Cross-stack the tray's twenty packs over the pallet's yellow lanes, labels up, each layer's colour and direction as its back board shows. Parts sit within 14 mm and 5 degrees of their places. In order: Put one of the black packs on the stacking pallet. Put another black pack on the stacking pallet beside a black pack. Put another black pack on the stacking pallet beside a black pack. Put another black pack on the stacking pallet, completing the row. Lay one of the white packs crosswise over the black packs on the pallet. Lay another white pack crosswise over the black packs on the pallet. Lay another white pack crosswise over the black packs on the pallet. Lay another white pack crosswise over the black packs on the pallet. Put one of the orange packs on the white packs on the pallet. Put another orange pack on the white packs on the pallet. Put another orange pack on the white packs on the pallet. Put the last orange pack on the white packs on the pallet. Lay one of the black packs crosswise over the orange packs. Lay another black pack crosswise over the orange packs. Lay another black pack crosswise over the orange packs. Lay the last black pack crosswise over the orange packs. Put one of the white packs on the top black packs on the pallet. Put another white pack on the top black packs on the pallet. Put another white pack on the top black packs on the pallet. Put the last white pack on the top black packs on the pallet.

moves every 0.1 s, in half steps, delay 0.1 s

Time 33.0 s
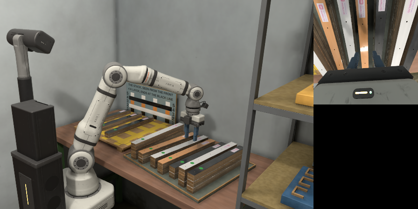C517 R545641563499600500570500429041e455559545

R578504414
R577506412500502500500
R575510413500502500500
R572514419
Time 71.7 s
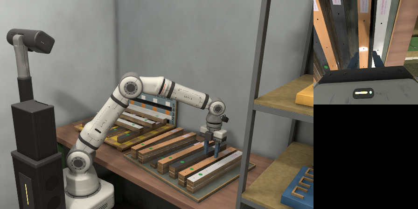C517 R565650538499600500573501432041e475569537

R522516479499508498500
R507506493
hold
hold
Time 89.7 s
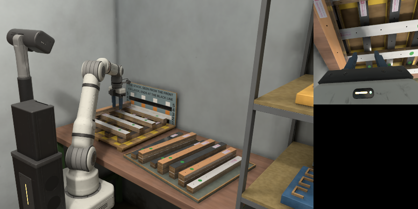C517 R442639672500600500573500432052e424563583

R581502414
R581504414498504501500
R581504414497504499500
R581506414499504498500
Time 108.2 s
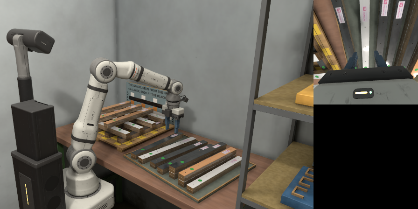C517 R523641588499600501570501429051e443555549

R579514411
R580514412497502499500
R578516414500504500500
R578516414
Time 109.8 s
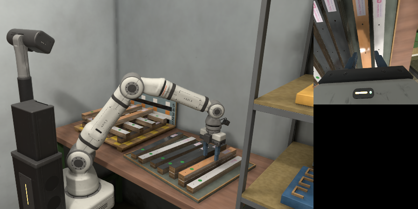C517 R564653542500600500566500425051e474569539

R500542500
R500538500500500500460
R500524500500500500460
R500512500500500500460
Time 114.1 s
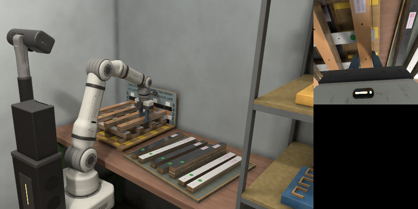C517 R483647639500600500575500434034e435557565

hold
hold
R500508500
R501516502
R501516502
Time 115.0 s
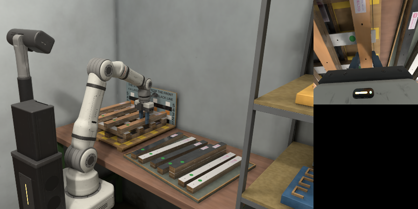C517 R484650639500600500575500434037e436558566

hold
hold
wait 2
R500478500
R502456496
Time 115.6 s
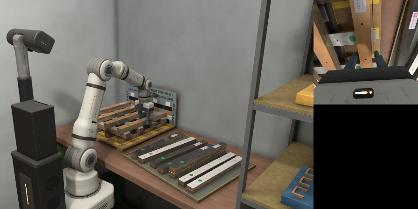C517 R484650639500600500575500434052e436558566

R510446486
R524456474
R541470453500502500500
R557480433
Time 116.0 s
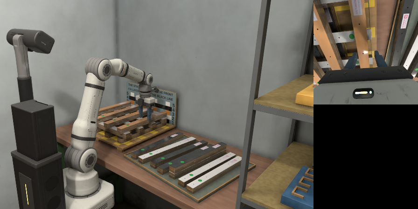C517 R485642638500600500575500434052e435556563

R571488421500504500500
R573494417498504501500
R575500416498504501500
R575502416500504500500
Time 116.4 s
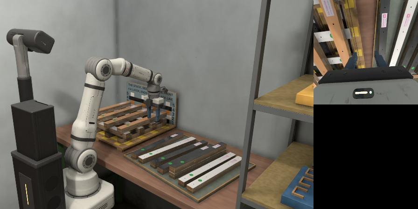C517 R499638622500600500573500432052e436555557

R574506414500504500500
R573508417499504498500
R573510417499504498500
R575510416499504498500
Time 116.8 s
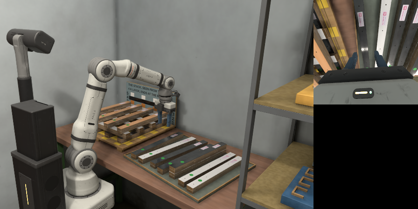C517 R514640604499600500571501430052e440555553

R575512416500504500500
R574514418
R574516418499504498500
R573518417499504498500
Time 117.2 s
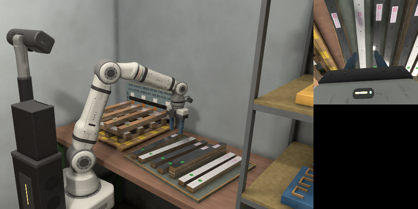C517 R529642587499600501570501428052e447557550

R573520417497504499500
R571522418498504501500
R569526422500504500500
R565530426
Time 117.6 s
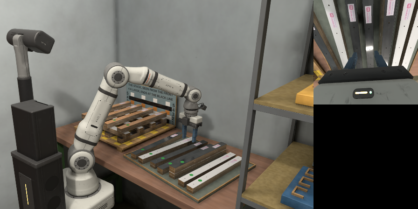C517 R544646570499600500568500426052e458560548

R551532442499502498500
R535532462
R517520482
R506508494
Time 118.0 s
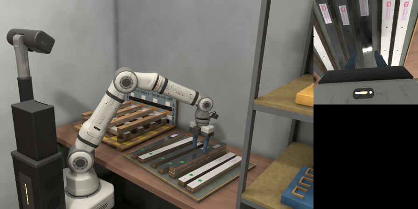C517 R554652558500600500566500425052e467565545

hold
hold
hold
R498518501
R498536501
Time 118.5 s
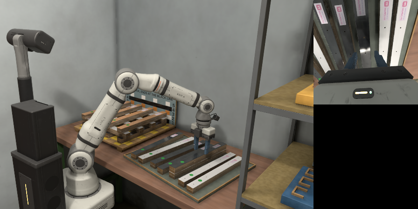C517 R555653557500600500566500425052e467565544

R500544500
R500538500500500500460
R500524500500500500460
R500512500500500500460
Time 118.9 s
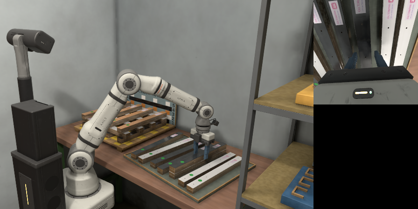C517 R555660557500600500566500425052e470567545

R500502500500500500460
R500500500500500500465
hold
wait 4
R500478500
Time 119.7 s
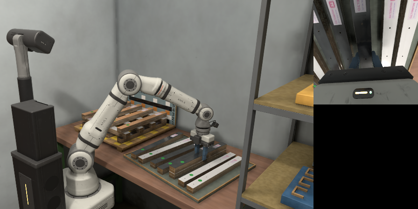C517 R555662557500600500566500425034e470567545

R498454501
R493436511500496500500
R484438527500490500500
R469446552500480500500
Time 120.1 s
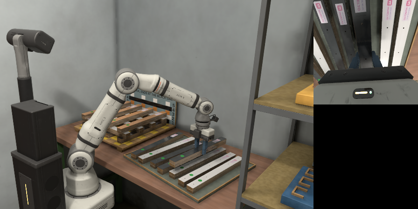C517 R554654559500600500568500426034e468565545

R455452575500474500500
R446462590500468500500
R444470596502466499500
R444474596502464499500
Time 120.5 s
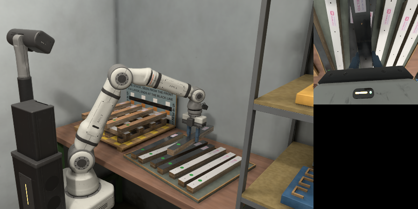C517 R545645575500600499581500441034e460562549

R443478597501464502500
R443480597501466502500
R444482599501466502500
R444482599500464500500
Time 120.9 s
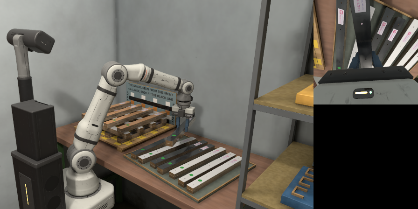C517 R534641594500600500593500463034e453560554

R444484599500464500500
R444486599500464500500
R444488599503466501500
R445490600503466501500
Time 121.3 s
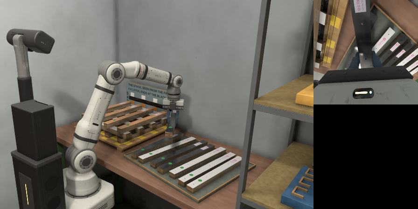C517 R522638615500600499599500488034e449559560

R444490599501466502500
R444492599500464500500
R445492600500464500500
R445492600500464500500
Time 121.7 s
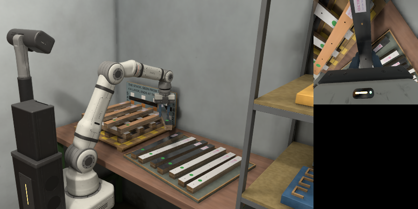C517 R511637635500600500599500513034e448561568

R445494600501466502500
R447496599503466501500
R447496599503466501500
R446496602500464500500
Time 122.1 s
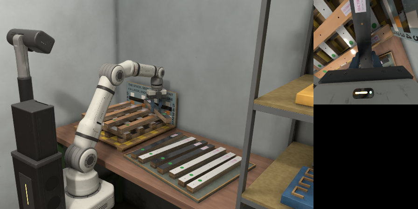C517 R500636656500600500593500537034e447566579

R445498600500464500500
R448502601500466500500
R447502599503466501500
R448508598501466502500
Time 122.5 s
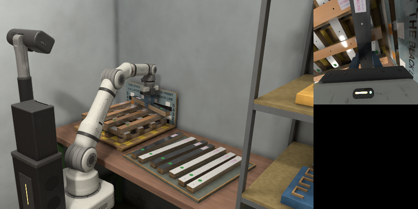C517 R489636677500600499581500559034e446574592

R452510589501468502500
R463516570500476500500
R474518549502484499500
R487512525502492499500
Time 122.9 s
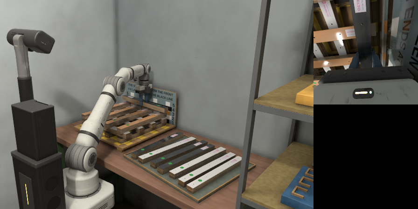C517 R480639694500600499567500574034e445586607

R495504508
hold
hold
R500506500
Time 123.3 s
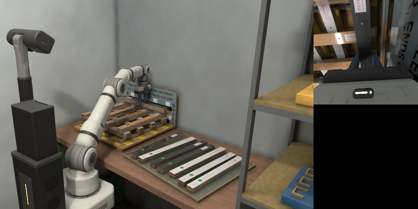C517 R479640696500600500566500575034e445588609

R500514500
R500514500
R500508500500500500518
hold
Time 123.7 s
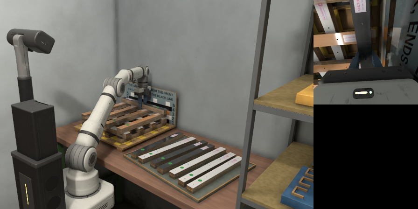C517 R479643696500600500566500575034e445588609

hold
hold
hold
hold
R500476500
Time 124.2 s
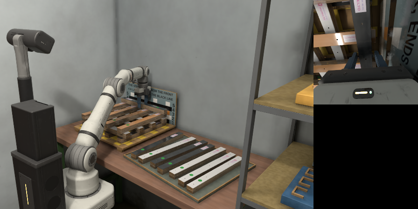C517 R479643696500600500566500575052e445589609

R501454497500502500500
R504448483500508500500
R509458466500516500500
R516470446500526500500
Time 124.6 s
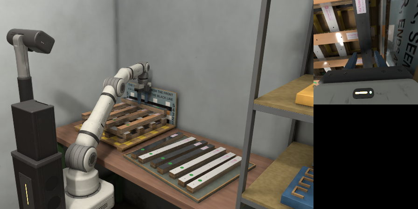C517 R480636695500600500567500574052e445588609

R520480431500534500500
R522492422500540500500
R524498421500540500500
R524502421500540500500
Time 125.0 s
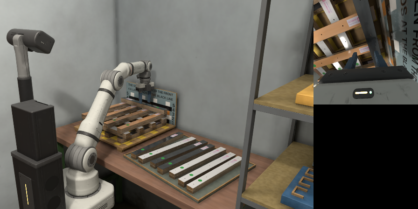C517 R484632680500600500584500554052e444577597

R524504421500538500500
R522506422500538500500
R522508422500538500500
R522510422498538501500
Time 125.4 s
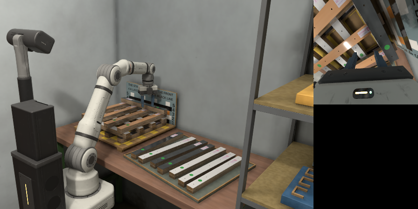C517 R489633664500600501596500529052e443567584

R524512421497540499500
R525514423499540498500
R522514422500538500500
R522516422500538500500
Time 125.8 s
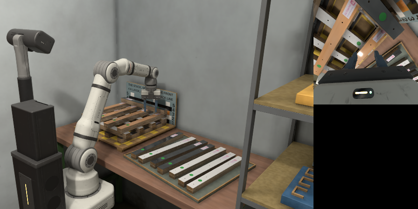C517 R493636648500600500600500502052e441562574

R522520422500538500500
R522522422497540499500
R524524421498540501500
R525526423500538500500
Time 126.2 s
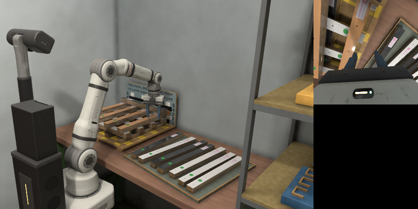C517 R498640632500600500597500474052e440558564

R522530422500538500500
R522534422499538498500
R523540424499538498500
R523550427500538500500
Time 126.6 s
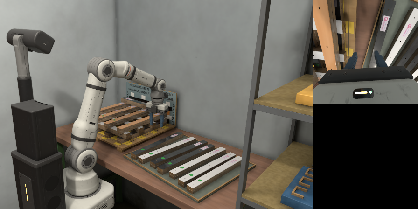C517 R503647616500600500586500449052e438556557

R520558433498534501500
R515558453498524501500
R509550473499514498500
R503530489
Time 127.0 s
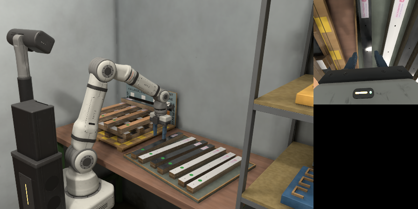C517 R506658605499600500574501433052e440556555

hold
R500500500
hold
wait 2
R500518500
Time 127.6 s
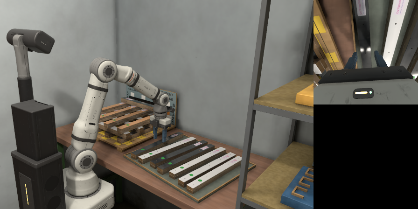C517 R506661604500600500573500432052e441556555

R502536499
R502544499
R500536500500500500460
R498524501500500500460
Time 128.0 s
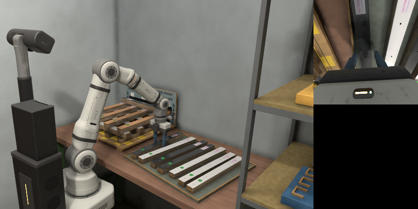C517 R507666604500600500573500432052e444557557

R500512500500500500460
R500504500500500500460
R500500500500500500465
R500500500
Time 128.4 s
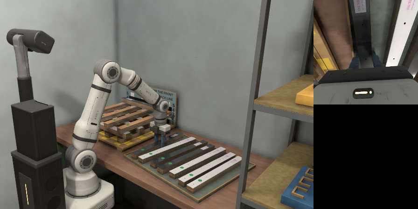C517 R506670604500600500573500432034e445558558

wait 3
R500476500
R500448500
R499414503500498500500
R494394506500494500500
R488386519500488500500
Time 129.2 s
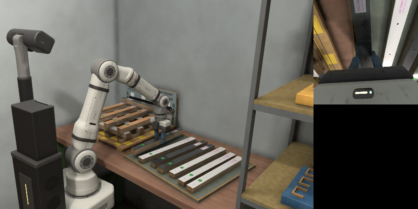C517 R506661604500600500573500432034e441556555

R479388530500480500500
R472400546500472500500
R466414554500466500500
R463432561501462502500
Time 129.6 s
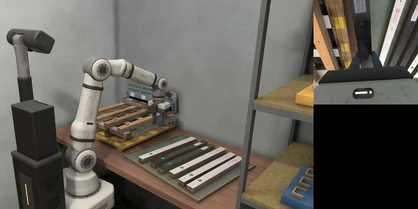C517 R503639610500600499582500442034e434554552

R461450562501460502500
R459464563501458502500
R459474563502458499500
R459480563502460499500
